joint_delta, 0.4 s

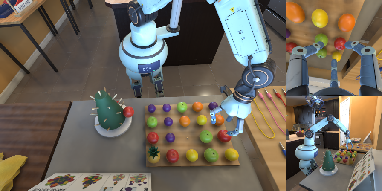R joints -22 42 86 -20 40 -19, 553 185 874, 16 -12 -98, 57 82 0, 63, tips 0 -39 147, 34 20 146, -34 20 146. Torso joints 278. Base. Camera 721 -166 1426, -60 10 -80, 25 97 -7

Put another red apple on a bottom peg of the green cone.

R498519484518463495501t500500500i501500500m500500500 B500500500
